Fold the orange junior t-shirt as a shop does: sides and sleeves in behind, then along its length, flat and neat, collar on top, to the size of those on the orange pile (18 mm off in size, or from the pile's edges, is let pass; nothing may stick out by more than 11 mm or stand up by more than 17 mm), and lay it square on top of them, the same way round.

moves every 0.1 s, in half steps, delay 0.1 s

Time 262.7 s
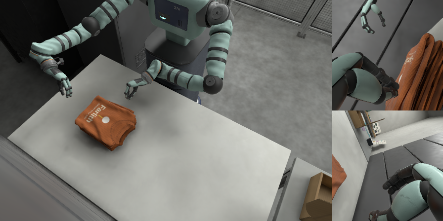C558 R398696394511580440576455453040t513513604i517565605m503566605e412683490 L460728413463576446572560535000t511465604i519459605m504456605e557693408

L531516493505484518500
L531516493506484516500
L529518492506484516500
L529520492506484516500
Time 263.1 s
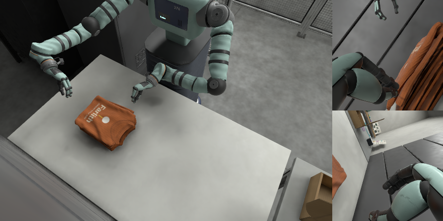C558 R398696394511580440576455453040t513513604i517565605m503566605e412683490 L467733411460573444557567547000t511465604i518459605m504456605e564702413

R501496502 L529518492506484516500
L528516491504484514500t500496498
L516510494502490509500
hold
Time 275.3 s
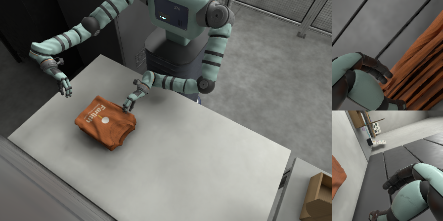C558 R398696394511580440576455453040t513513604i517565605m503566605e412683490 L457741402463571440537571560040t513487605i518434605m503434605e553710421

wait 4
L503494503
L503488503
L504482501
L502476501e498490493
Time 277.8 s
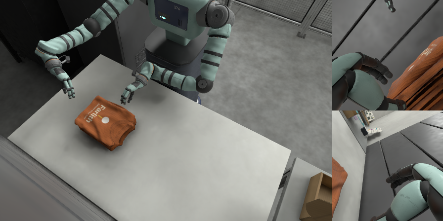C558 R400698396508584446563454438078t513494604i518585605m503584606e411689495 L456732410463571440537571560040t513487605i518434605m503435605e551711423

R514508508511522491500 L515498521e506504502
R514508508511522491500 L515498521
R514508508511522491500 L515500521
R514508508513524491500 L515500521
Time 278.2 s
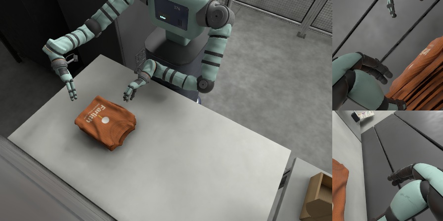C558 R402701398506588453548456424080t513490603i518589604m503589605e410694500 L459732414463571440537571560040t513487605i518434605m503435605e553713424

R514508508513524491500 L515500519
R512510508511522493500 L517502520
R513510506511522493500 L517504520
R515512506512524493500 L516508517
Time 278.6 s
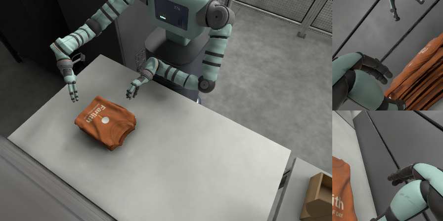C558 R405704400504592461528462412080t513490603i518589604m503589605e409696504 L463733419463571440537571560040t513487605i518434605m503435605e556716427

R514512508512524493500 L516510517
R515512506512524493500 L516508515e508504500
R515512506512524495500 L517508513
R515512506512524495500 L516510511
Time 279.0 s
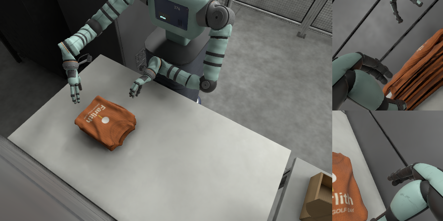C558 R408708401502595469509469405080t513490603i518589604m503589605e409698505 L466735422463571440537571560040t513487605i518434605m503435605e558718428

R513512504514524496500 L514508510
R513512504514524496500 L512506510
R515512506511524497500 L508504507
R515512506511524497500
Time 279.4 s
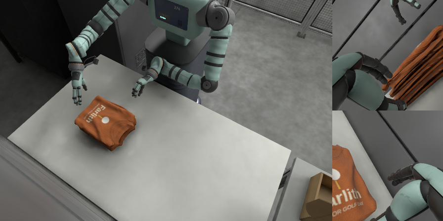C558 R410711403501598479490479403080t513490603i518589604m503589605e411699503 L468737424463571440537571560040t513487605i518434605m503435605e560719429

R513514504513524498500
R513516504515524500500 L502496501
R515518505513524500500
R515518505513524500500
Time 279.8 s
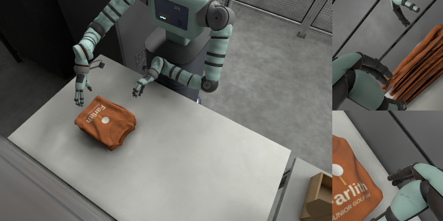C558 R412715404499599487474487404080t513490603i518589604m503589605e413699501 L469738425463571440537571560040t513487605i518434605m503435605e560719429

R513522504513524500500
R514528502511524499500
R514544502509524498500
R510554501509522498500
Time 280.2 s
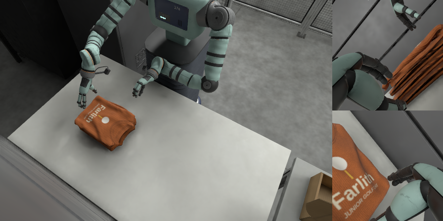C558 R416722404499600497454497411080t513490603i518589604m503589605e419702497 L469737424463571440537570560040t513487605i518434605m503435605e560719429

R506548502504512499500
R503534503
R501522502500500500500
R501516502
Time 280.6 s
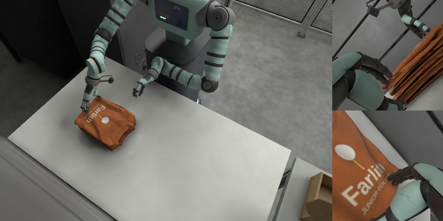C558 R417732404500600500447500415080t513490603i518589604m503589605e421704497 L469738424463571440537570560040t513487605i518434605m503435605e560719429

R501514502
R502510501
R502504501
R501500502
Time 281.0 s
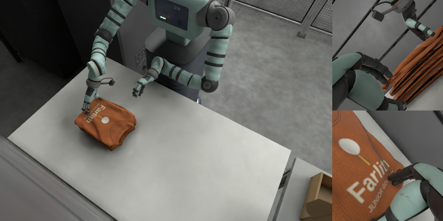C558 R417735404500600500447500415080t513490603i518589604m503589605e422705497 L469737424463571440537570560040t513487605i518434605m503435605e560719429

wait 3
R502498501
R502496501
R499490502
R498484501
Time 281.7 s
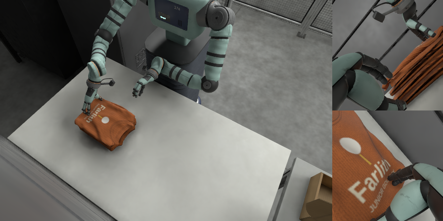C558 R417736404500600500447500415080t513490603i518589604m503589605e422705497 L469737424463571440537571560040t513487605i518434605m503435605e560719429

R502476501
R507470498
R514472494
R524476488
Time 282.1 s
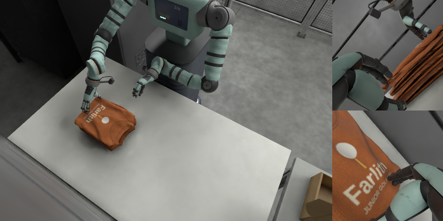C558 R417731404500600500447500415080t513490603i518589604m503589605e421704496 L469737424463571440537571560040t513487605i518434605m503435605e560719429

R534484483
R541494483
R536504485
R529512488
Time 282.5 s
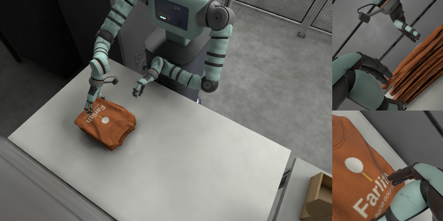C558 R423729400500600500447500415080t513490603i518589604m503589605e425703492 L469738424463571440537570560040t513487605i518434605m503435605e560719429

R517518492
R507522498
R503520503
R501516502
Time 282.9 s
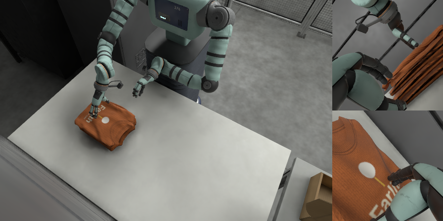C558 R427733398500600500447500415080t513490603i518589604m503589605e427704490 L469737424463571440537570560040t513487605i518434605m503435605e560719429

R501508502
R501502502
hold
hold
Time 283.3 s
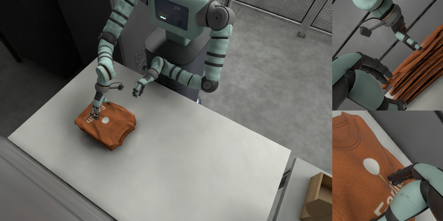C558 R427736398500600500447500415080t513490603i518589604m503590605e428705491 L469737424463571440537571560040t513487605i518434605m503435605e560719429

R500490500
R502482501
R501474502
R501466502
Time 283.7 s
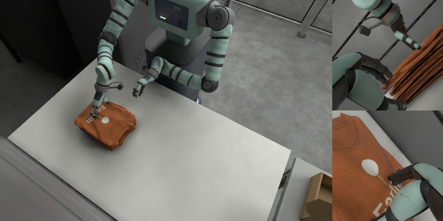C558 R427734398500600500447500415080t513490603i518589604m503590605e428704490 L469738424463571440537570560040t513487605i518434605m503435605e560719429

R501460504
R500456508
R499452512e488486497
R500452515
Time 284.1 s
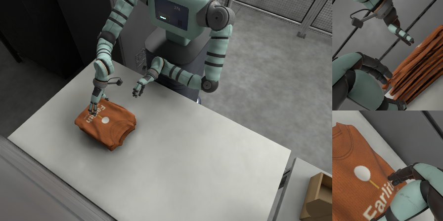C558 R427726399500600500447500415080t513490603i518589604m503590605e427703490 L469737424463571440537571560040t513487605i518434605m503435605e560719429

R498462514
R498472514
hold
R501494504
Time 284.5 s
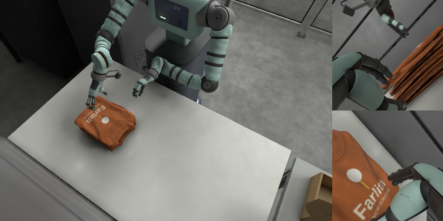C558 R427719402500600500447500415080t513490603i518589604m503590605e425701490 L469738424463571440537571560040t513487605i518434605m503435605e560719429

R501496502
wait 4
R499496502
hold
hold
R502498501
hold
R502488501501504496500
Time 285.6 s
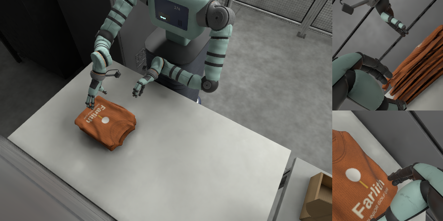C558 R426718402500600500447500415080t513490603i518589604m503590605e425701490 L469737424463571440537571560040t513487605i518434605m503435605e560719429

R502472499503512490500
R503462497505516489500
R504458495506516487500
R506460495506518487500
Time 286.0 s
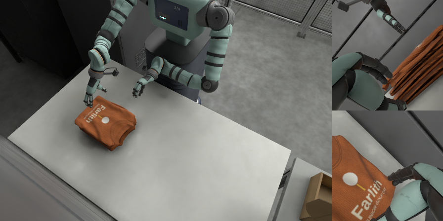C558 R427711401509600503439508421080t513490603i518589604m503590605e427698485 L469737424463571440537571560040t513487605i518434605m503435605e560719429

R505460497508518488500
R503460497508516488500
R503460497507516490500e508464473
R504460495507518490500e499456477
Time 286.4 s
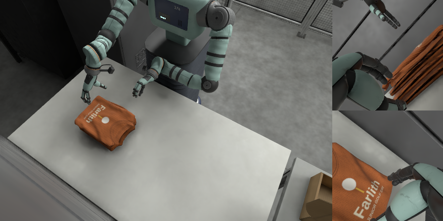C558 R428704400518598507431517429080t513490603i518589604m503590605e430693480 L469737424463571440537571560040t513487605i518434605m503435605e560719429

R503460497508518488500e499454477
R503462497510518488500e502454478
R503462497509518490500e500450479
R503460497509516490500e499450481
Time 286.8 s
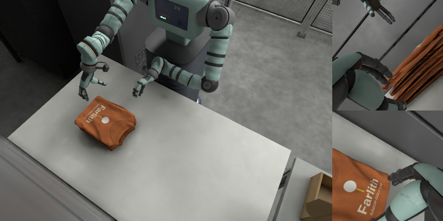C558 R428696399528596510424528441080t513490603i518589604m503590605e430684475 L469737424463571440537571560040t513487605i518434605m503435605e560719429

R503460497509516490500
R502462499509518490500
R504462499509518490500e505446485
R505462497512516489500e505438489
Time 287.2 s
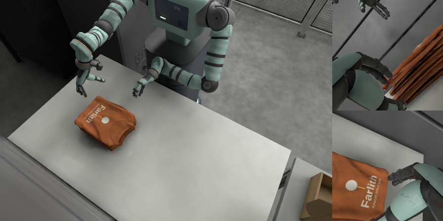C558 R429689397537592513420538454080t513490603i518589604m503590605e431673470 L469738424463571440537570560040t513487605i518434605m503435605e560719429

R502462499512516489500
R502462499511518491500
R502464499511516493500
R504470499508512494500
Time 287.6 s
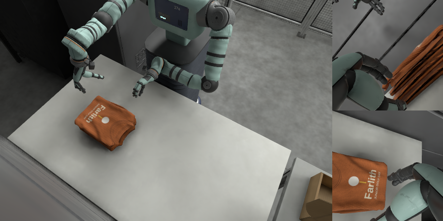C558 R430680396547587516418550470080t513490603i518589604m503590605e436656466 L469738424463571440537571560040t513487605i518434605m503435605e560719429

hold
R503494505500502500500
hold
hold
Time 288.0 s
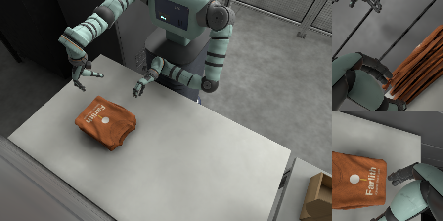C558 R430678396549586516418551473080t513490603i518589604m503590605e437653465 L469738424463571440537570560040t513487605i518434605m503435605e560719429

L492502500498500501500
L482506497495500503500
L476508495495500503500
L475508495495500503500
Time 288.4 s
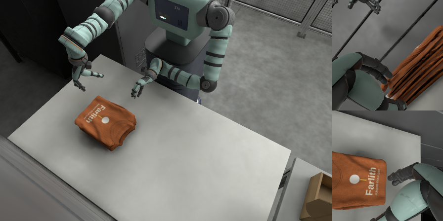C558 R430678396548586516418551473080t513490603i518589604m503590605e437653465 L466739424462569438536572559040t513487605i518434605m503435605e558719430

L473508492495500503500
L472508490497502503500
L472508488497502503500
L472508488497500503500e470490497
